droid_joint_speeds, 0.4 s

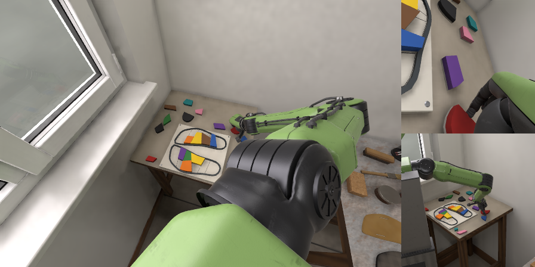R joints -45 68 94 -30 67, 286 -571 25, -9 -32 -94, 96 -26 0, 26, tips 15 18 124, 15 74 125, 6 43 69, -10 41 61. Torso joints 787. Base. Head -49 56. Camera 97 -55 730, 37 -43 -82, -75 -66 0

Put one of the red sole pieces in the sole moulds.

[-0.03, 0.03, 0.02, -0.01, 0.04, 0.89, 0.000, 0.000, 0.000, 0.000, 0.000, 0.000, 0.000, 0.000, 0.000, 0.000, 0.000, 0.000, -0.002, 0.000, 0.000, 0.000, 0.00, 0.00]
